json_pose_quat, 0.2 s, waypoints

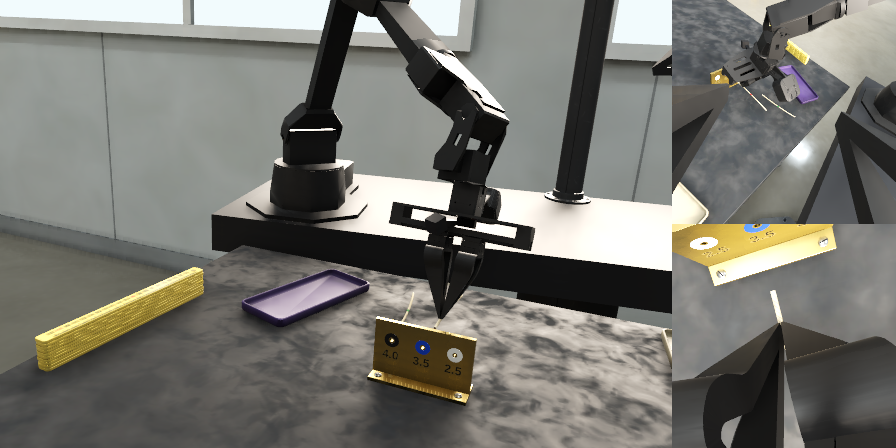R 463 -190 857, 30 -8 -95, -18 -98 2, 1. L 283 39 1107, 38 -85 -37, -91 -42 3, 66. Camera 1075 -161 1130, -93 -23 -29, -26 97 4
{"right": {"position": [0.463, -0.190, 0.857], "rotation": [0.025, 0.984, -0.085, 0.153], "gripper": 0.001}, "left": {"position": [0.283, 0.039, 1.107], "rotation": [0.314, 0.702, -0.436, 0.467], "gripper": 0.066}}

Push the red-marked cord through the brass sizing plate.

{"right": {"position": [0.480, -0.195, 0.857], "rotation": [0.026, 0.985, -0.075, 0.155], "gripper": 0.000}, "left": {"rotation": [0.314, 0.702, -0.437, 0.467]}}
